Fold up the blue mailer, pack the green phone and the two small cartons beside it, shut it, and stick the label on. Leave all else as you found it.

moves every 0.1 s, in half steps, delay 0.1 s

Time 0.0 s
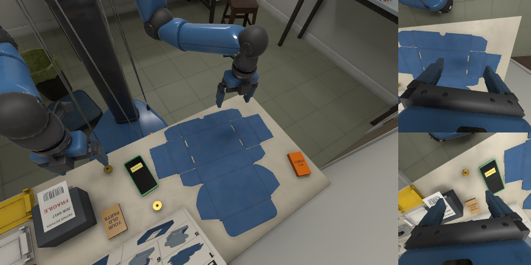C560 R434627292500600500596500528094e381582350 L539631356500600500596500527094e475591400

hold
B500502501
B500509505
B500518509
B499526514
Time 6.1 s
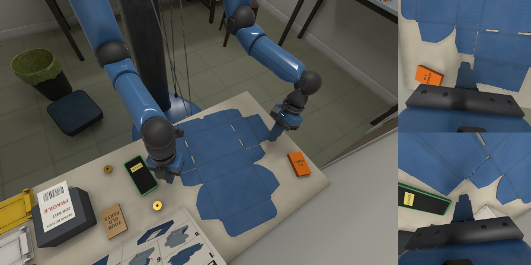C560 R489656292508598481597488479000e442602372 L580656332481591463464528589000e544595418

hold
R500524500 L499522498
R501544502 L499542498
R499540503 L498538501
R497524508497498499500 L496522511502498499500
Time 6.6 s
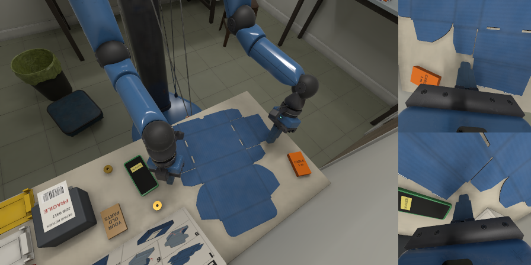C560 R489661293507598481597489479000e442602372 L580661332481591464464528589000e545594417

R488510530497494499500 L484512544511494504500
R480504553500492500500 L468506579520492508500
R479506560503490501500 L463506590518490509500
R480506555503490501500 L467506581515490508500
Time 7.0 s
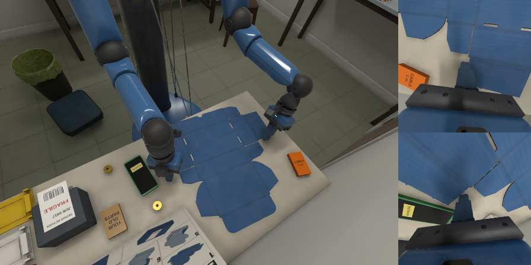C560 R487664297509597479598487482000e439605377 L577663340480593469460521589000e542598422

R484506548503492501500 L471506571510492506500
R488506542504492503500 L472504565505494502500
R488506538505492502500 L474504560503494501500
R487506536504492500500 L476504555503492501500
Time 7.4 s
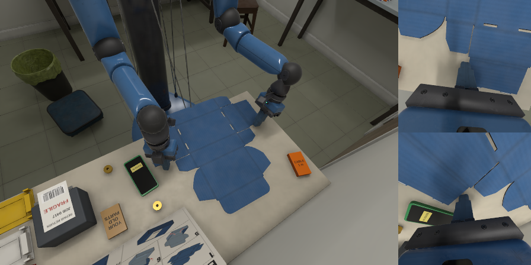C560 R483664307510597480599488489000e434607386 L571663355479594473454515587000e534604434

R488506535503494501500 L478504549503494501500
R489506532504496503500 L480504544503496501500
R491506527504496503500 L483504538503496501500
R493506521503496501500 L487504531504496503500
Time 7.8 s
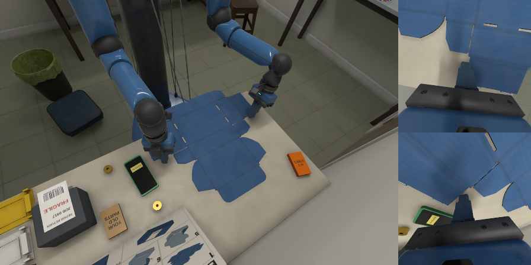C560 R481664313511598481599488493000e431609391 L566663365481594472450515585000e527608444

R495506516 L490504521
hold
hold
L498504505
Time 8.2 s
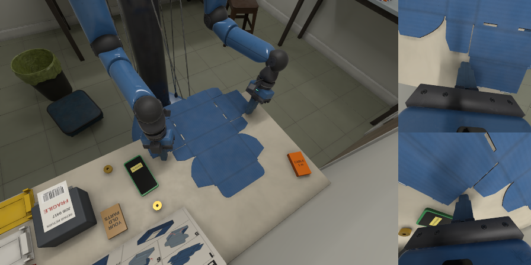C560 R481664315511598481599488495000e430609392 L565663369481594472448514584000e525608447

R499500507503498501540 L499500503
R504470509501498502540 L506484490501500502500
R513438512498494501540 L516466474497498504500
R522448540492486502540 L517470467491496513500
R527480576487478502540 L512488470488492524500
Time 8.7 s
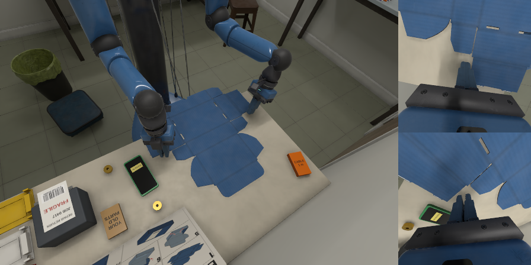C560 R482657316511598481599488498015e430609393 L566660366480594472447514584000e527608444

R529496597485474501540 L511496472483490529500
R529500602483472502540 L511498472479488530500
R529500602483472502536 L509500473480488532500
R528500600485472501500 L509500473480490532500
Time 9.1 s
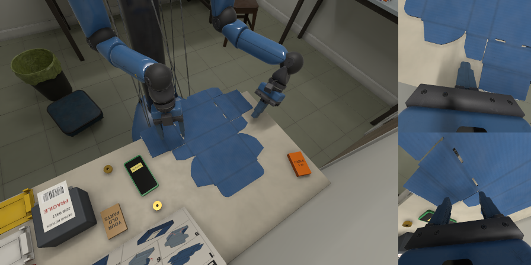C560 R488655336514595472598491517072e421610405 L569658359463583459439512578000e534606440

R530502599485472501500 L511500472480490532500
R530502599486472503500 L512500471480488532500
R531502601486472503500 L512500471480488532500
R529506597485474501500 L511500472480490532500
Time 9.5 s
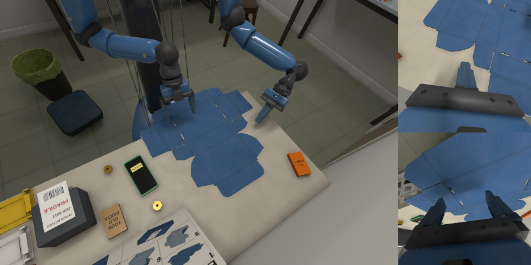C560 R495655358519591464592496538094e410609409 L571658353449565444430507571000e542603436

R522526570491482500500 L506508477482494527500
R511548539496490500500 L503516479488500520500
R505550515 L498512487495504512500
R502540504500498500500 L495504494499508503500
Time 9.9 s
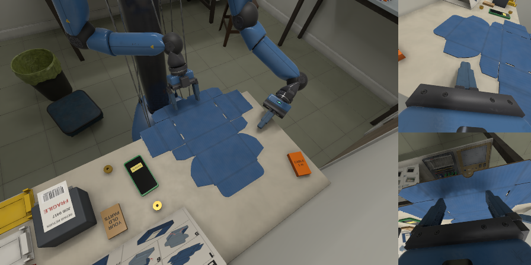C560 R499660373524588459586500551094e406608405 L573660348440545434427501568000e552597430

R502528499 L483502493500512500500
R500520500 L472500485500512500500
R500510500 L450500471500514500500
R499504498 L433500460500514500500
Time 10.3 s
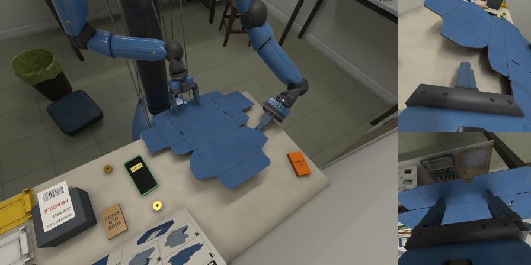C560 R500667374524588459586500552094e406608405 L569661345434544439432500573000e556593425

L429500457500510500500
L436500463502506499500
R498494501 L462500479
R500482500497500499500
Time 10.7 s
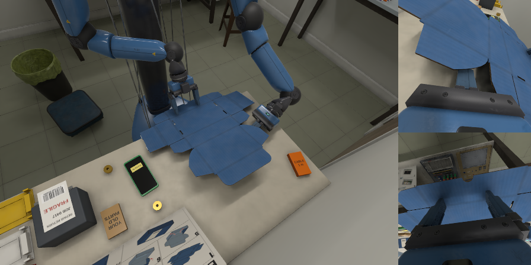C560 R499667373524588460585500552094e406608405 L555661337429544445438500579000e551593420

R514460488489496492500 L501498502
R528444470476492483500
R544454449461488472500 L500500500
R554474437451484464500
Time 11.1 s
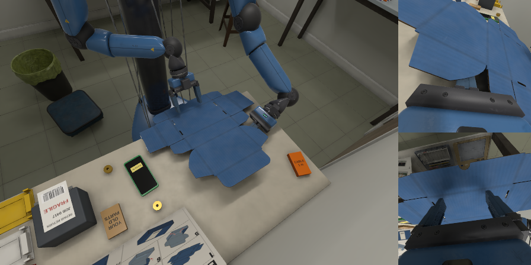C560 R501661371529584455584500554094e404608405 L554661336429544445438500579000e550593420

R552498443452484466500
R541518457461486472500
R524532477479492484500
R508538494
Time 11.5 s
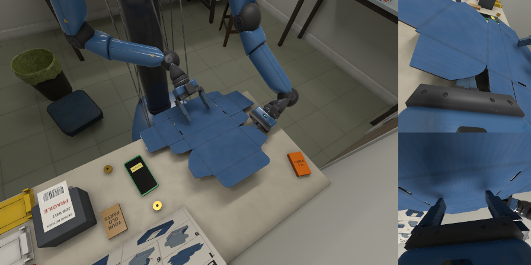C560 R513658358554553435577500564094e404608405 L553661336429544445438500579000e550593419

R498530501
hold
R494522496
hold
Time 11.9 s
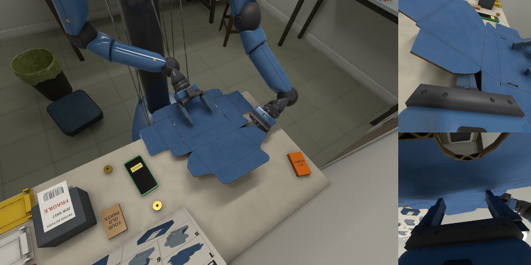C560 R515661358557548433576501565094e406608405 L553661336429544444438500579000e550593419

hold
hold
hold
hold
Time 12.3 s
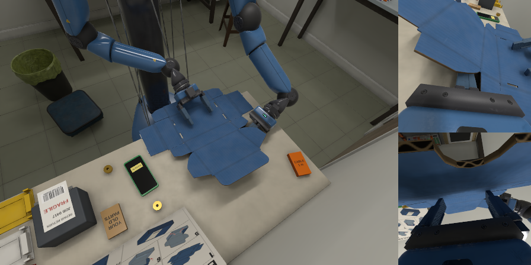C560 R515661358557548433576500565094e406608405 L553661336429544444438500579000e550593419

L487474504499510503500
L475452513497518504500
L471450526497520504500
L471458539496518506500
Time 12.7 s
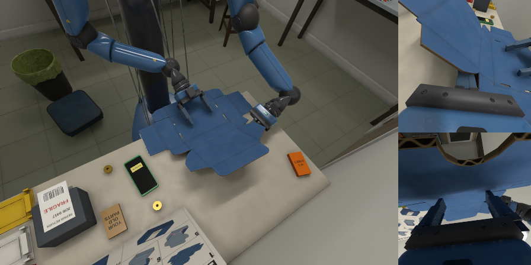C560 R515661358557548433576500565094e406608405 L551656337425543449443500582000e548595421

L467468550497516508500
L465478556498516505500
L467490555499512503500
L470500551502506499500
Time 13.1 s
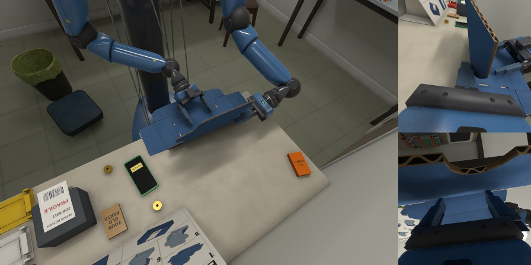C560 R515661358557548433576500565094e406608405 L545648347418539458454500589000e542600429

L472506543
L477512534502498499500
L482516527502496499500
L486518521502496499500
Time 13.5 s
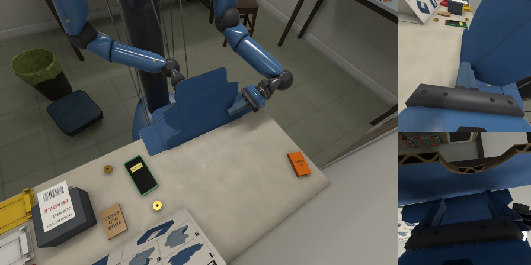C560 R515661358557548433576500565094e406608405 L539649357418540459455500589000e535605438

L492512511
hold
hold
L496508504
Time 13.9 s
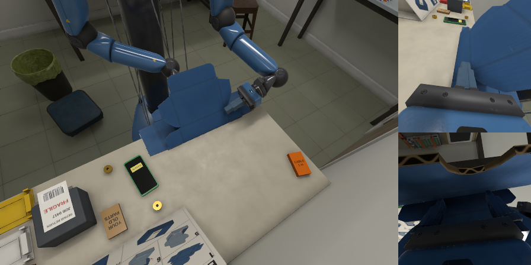C560 R515661358557548433576500565094e406608405 L537651360419540457454500589000e532606441

L493514508
L494512505
L496508502
hold
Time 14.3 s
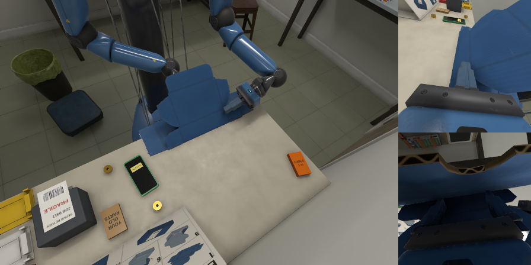C560 R515661358557548433576500565094e406608405 L537652361419540457454501589000e531607442

hold
hold
hold
hold
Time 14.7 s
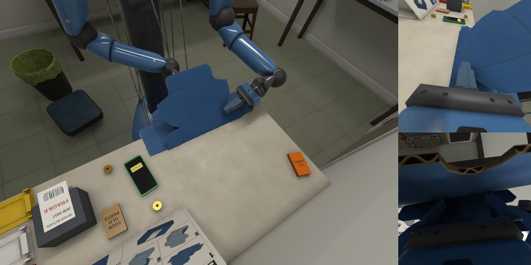C560 R515661358557548433576500565094e406608405 L537652361419540457454501589000e531607442

hold
hold
L498504496
L505492484
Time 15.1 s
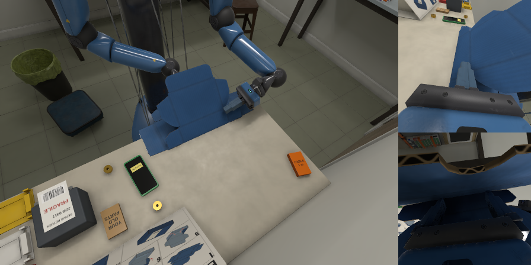C560 R515661358557548433576500565094e406608405 L537652361419540457454500589000e531607442

L516482470501504502500
L523482457499506503500
L527490451499506503500
L534500443501498502500
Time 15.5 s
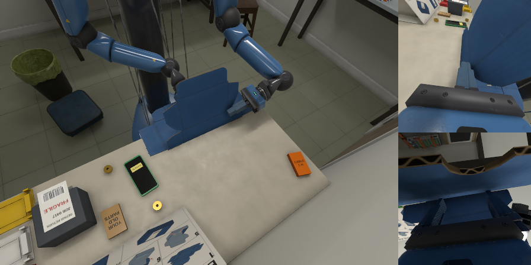C560 R515661358557548433576500565094e406608405 L540648354417539460456500590000e536604436

L542508436500488500500
L560522450501484497500
R494514501504498504460 L580530471504484494500
R487492511506488508460 L591512508504490494500
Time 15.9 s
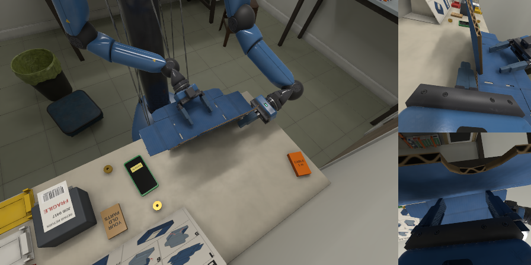C560 R515661358557548433576500565094e406608405 L551651343420539454450500586000e546597425

R481470521507476510460 L588490541504496494500
R472468530506474508500 L547478557504500491500
R461486538504478507460 L503474559505502488500
R455496540503478505460 L478474558507504487500
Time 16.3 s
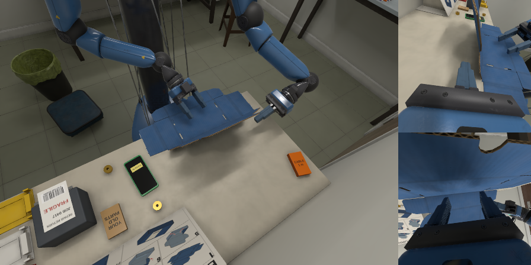C560 R510657363563555445565501576061e397606408 L566649352424545453447500585000e553595426

R450500543504476507460 L460474554510504484500
R447502547506474508460 L441476552512504480500
R443504551506472508500 L420490538516504474500
R437504556504468509500 L403510511518504469500
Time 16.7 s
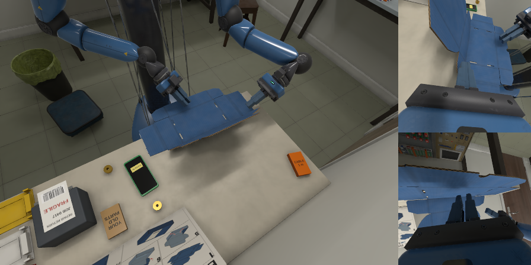C560 R500656371568560458551502586011e384601411 L558644362429557458449500586000e539604439

R435506557504468509500 L390522490521502467500
R438510556506470508500 L386526483521500465500
R456528542505478506500 L388528482521500465500
R481554525502488504500 L393528482519500466500
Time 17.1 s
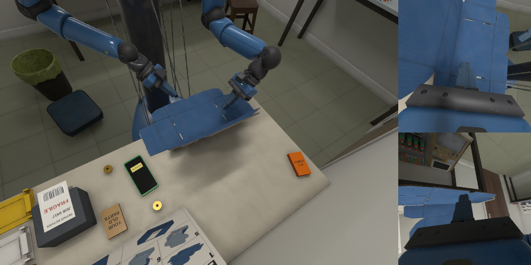C560 R485658385572566478529500596000e371593418 L531649361449581471450500587000e523609447

R501572511501494502500 L417542486515500472500
R510578502 L451564491510500484500
R518562487 L478566496
R531534469 L493546499
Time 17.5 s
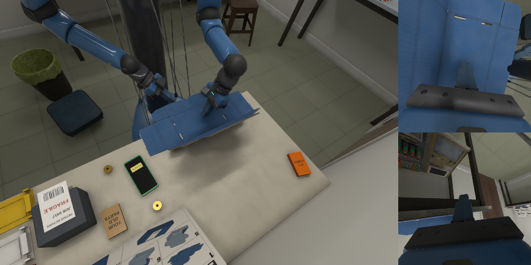C560 R485674386572567482524500597000e374595418 L516660359465591480450500587000e518609448

R531502464 L501528502
R516464483 L501520502500500500500
R504434496
R507418487
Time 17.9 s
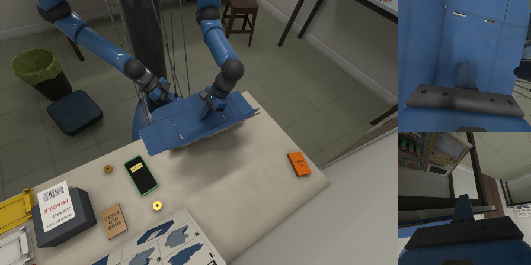C560 R489671382572567482525500597000e382598422 L515663359465591479450501587000e518609448

R517416471
R526430458
R530448449
R536468442
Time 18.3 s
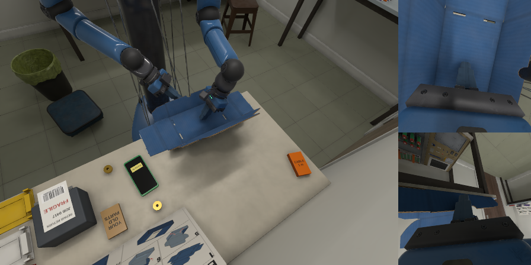C560 R493656376571568482525500597000e383598427 L515663359465591479450501587000e518609448

R537484439
R533498445
R525508456
R514508475
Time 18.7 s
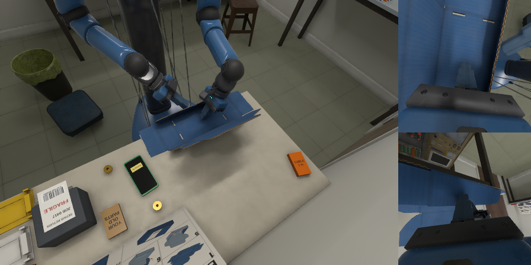C560 R499653364572567482524500597000e395603426 L516663358465591479450501587000e518609448

hold
hold
hold
R504506494
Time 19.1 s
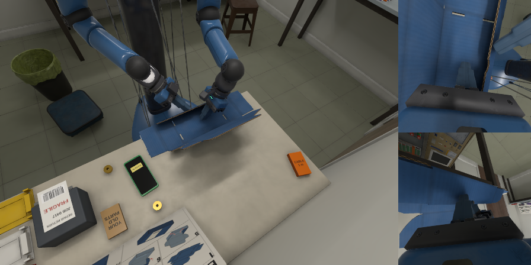C560 R500653363572567482524500597000e398604425 L516663358465591479450501587000e518609448

R504510491500498500500
hold
hold
hold
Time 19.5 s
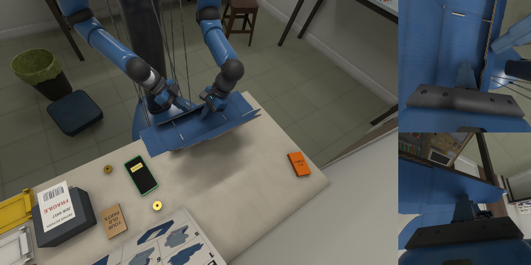C560 R500654362572567483523500597000e399604424 L516663358465591479450501587000e518609448

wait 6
R500504500
R492496515
R480490532
R471496550
R466508557
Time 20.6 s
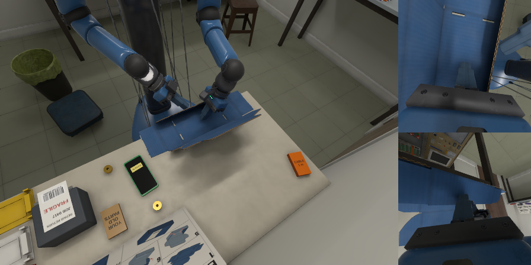C560 R498652366572567483523500597000e395602426 L516663358465591479450501587000e518609448

R467526555500500500500
R468536543
R460528513
R448514481501500502500
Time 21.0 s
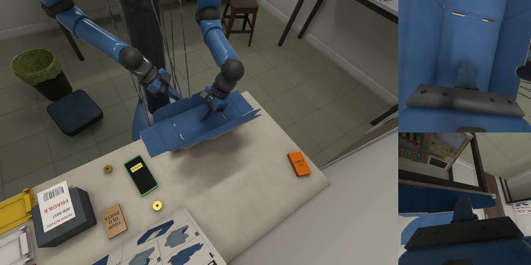C560 R491656377572567482524500597000e383597428 L516663358465591479450501587000e518609448

R441508467502500504500
R440508465501502506500
R445508467505504518500
R454510471511506535500
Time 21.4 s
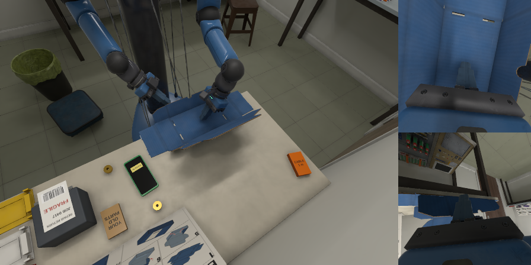C560 R478659372571568482524500597000e394594445 L516663358465591479450501587000e518609448

R461510472515510548500
R463510471516514555500
R477496454510504542500
R503472422502482517500
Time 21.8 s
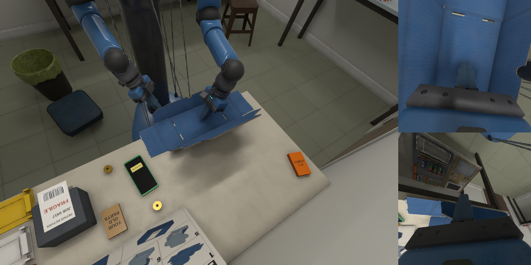C560 R469661367544589487531499595000e397599439 L516663358465591479450501587000e518609448

R528462419498464501500
R549466442499456494500
R561476469499452494500
R565482492499450494500
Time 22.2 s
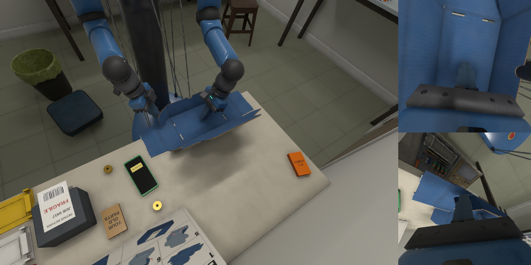C560 R473654353542591496509500600000e411607425 L516663358465591479450501587000e518609448

R566492516500452496500
R564502537503456496500
R548512552503462496500
R528518555501466497500
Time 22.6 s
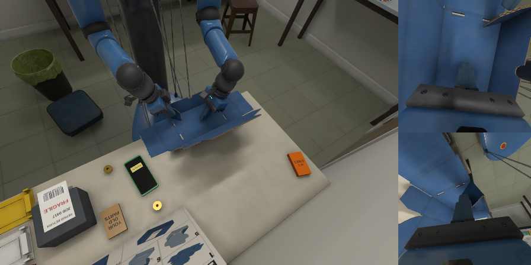C560 R487652356543589512472500596000e416609413 L516663358465591479450501587000e518609448

R511516544501476497500
R504508521501490497500
hold
hold
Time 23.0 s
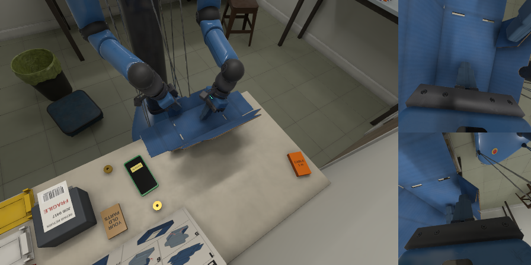C560 R491655365542588520456501590000e414609413 L516663358465591479450501587000e518609448

hold
hold
R501502497
R503502496
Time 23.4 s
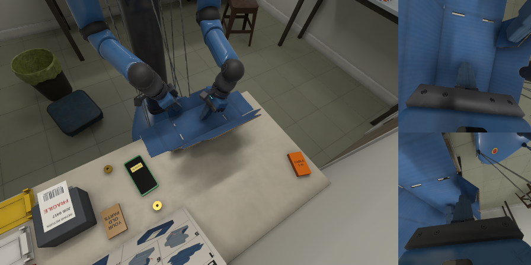C560 R491655365542588520456501590000e414609413 L516663358465591479450501587000e518609448

hold
R503502496
hold
hold
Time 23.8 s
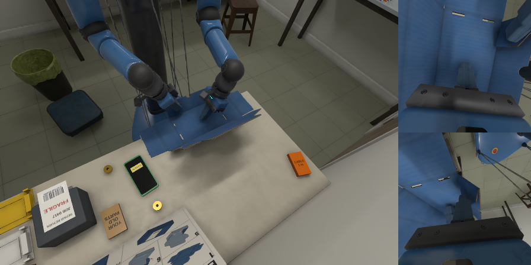C560 R491655365542588520456501590000e414609413 L516663358465591479450501587000e518609448

hold
hold
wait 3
R501500493501502502500
R495492467501514502500
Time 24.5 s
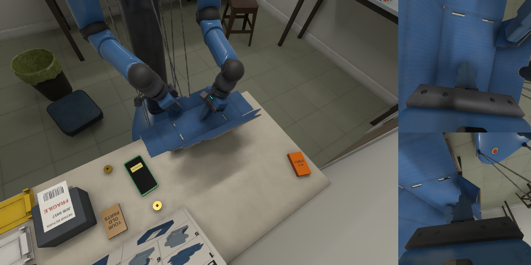C560 R491655365542588520456501590000e414609413 L516663358465591479450501587000e518609448

R483484439499530503500
R461486435497542504500
R441492440499544503500
R433494433501528502500
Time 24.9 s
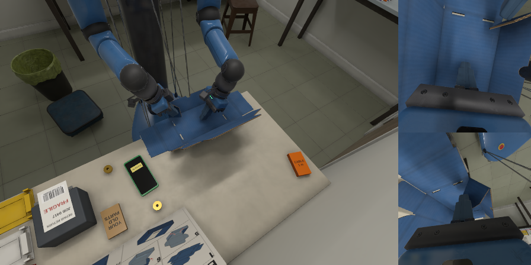C560 R486652354544589511475501597000e416609413 L516663358465591479450501587000e518609448

R438496421501504497500
R469506408504482487500
R500514397508468476500
R512516395509464473500
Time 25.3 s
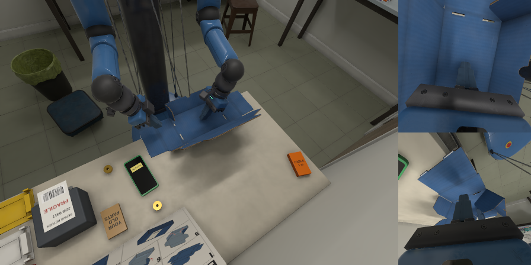C560 R474652338549587510481499598000e421610407 L516663358465591479450501587000e518609448

R517516400509464473500
R531520410507472479500
R548526422504482485500
R565524461501490493500
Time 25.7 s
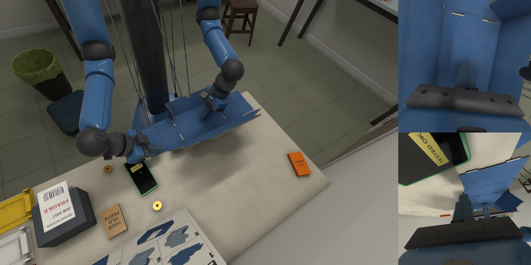C560 R479655316560574530456499590000e428606377 L516663358465591479450501587000e518609448

R570516505
R540504531499504503500
R496488538499508503500
R479480542497512504500
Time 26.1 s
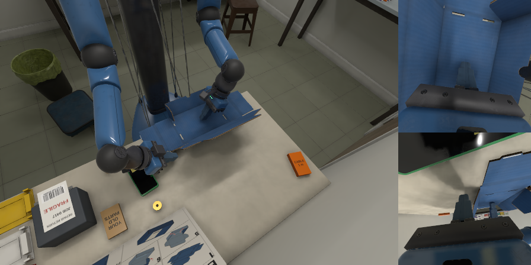C560 R491659313561572533452500588000e432603371 L516663358465591479450501587000e518609448

R483480547498516505500
R501482555499520507500
R519480564497522508500
R538486562497522508500
